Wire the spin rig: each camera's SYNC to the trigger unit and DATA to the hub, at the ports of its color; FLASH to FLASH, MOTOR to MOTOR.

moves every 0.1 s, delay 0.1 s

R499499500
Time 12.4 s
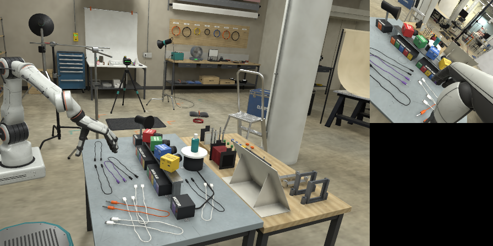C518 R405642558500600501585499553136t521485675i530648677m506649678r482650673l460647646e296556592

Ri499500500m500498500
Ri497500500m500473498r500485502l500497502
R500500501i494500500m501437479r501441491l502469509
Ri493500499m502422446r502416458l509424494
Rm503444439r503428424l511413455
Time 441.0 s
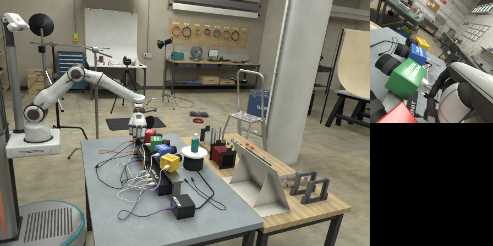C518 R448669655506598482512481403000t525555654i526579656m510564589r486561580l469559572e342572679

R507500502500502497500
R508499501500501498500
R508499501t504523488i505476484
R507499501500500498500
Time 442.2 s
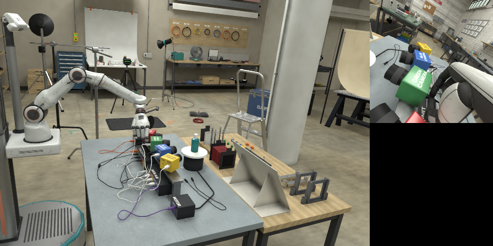C518 R455670656517597483509481402000t524555654i526579656m510564589r486561580l469559572e344574679

R506498503501499496500
R508498503500499497500
R508498504500499498500t505523487i505476485
hold
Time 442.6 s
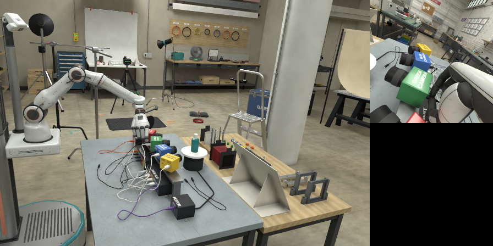C518 R456670656521596483508481402000t521555653i526579657m510564589r486561580l469559572e343573679

R507498503
hold
hold
R501498501
R496498499
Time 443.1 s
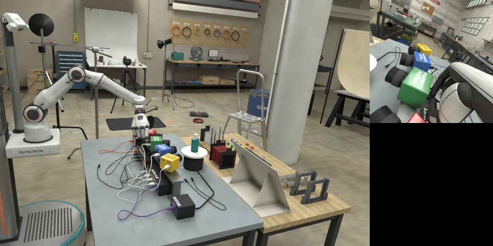C518 R456669656522596484509481402000t521555654i526579657m510564589r486561580l469559572e342572679

R496499499500499500500
hold
hold
Rt504518490i503482489
Rt501506497i501493497
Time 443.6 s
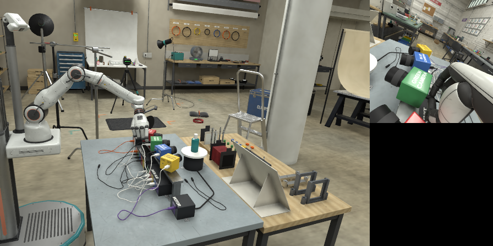C518 R456670656522596484509481402000t522555654i526579657m510564589r486561580l469559572e342571679

Rt499499500i499500500
Rt499499500i498501500
Rt499498500i499502500
Rt500498500i500502500
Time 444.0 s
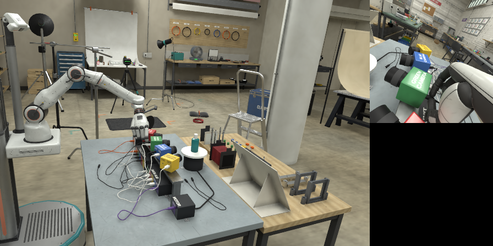C518 R455669656522596484509481402000t522553654i526581657m510564589r486561580l469559572e341571679

Rt500494500i499506499m500499502r500499502l500499502
Rt501491500i498509499m500499508r500500505l500500504
Rt502493500m500497510r500499506l501497507
Ri499503500m499498510r500495507l501499504
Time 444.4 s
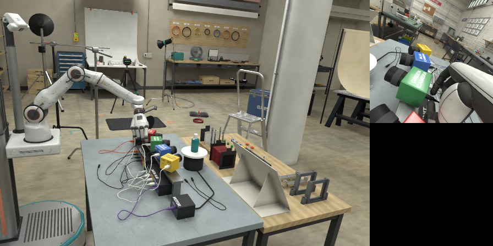C518 R455670656522596484510481402009t523545654i525589656m510562596r486561584l469558577e341571679

Rm499500508r500496506l501497507
Rm499501506r500498506
Ri500499500m500501503r500501505l501498504
Rm500501502r500500503l501500502
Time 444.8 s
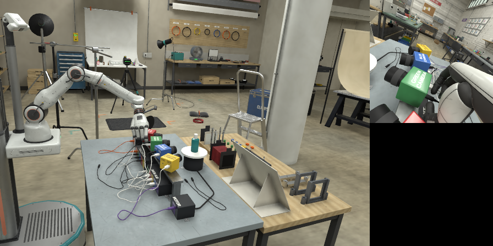C518 R455669656522596484510481402010t524544654i525590656m509561604r486557592l469555583e341571679

R499498500r500500502
R496492500i500499500m500500501
R492484500
R485478498
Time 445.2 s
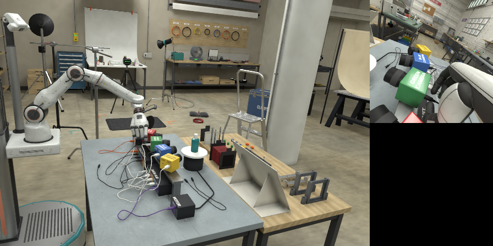C518 R454666656522596484510481402010t524544654i525589657m509561605r486557594l470556584e339569679

R480476496
R481478495
R486484495
R492492497
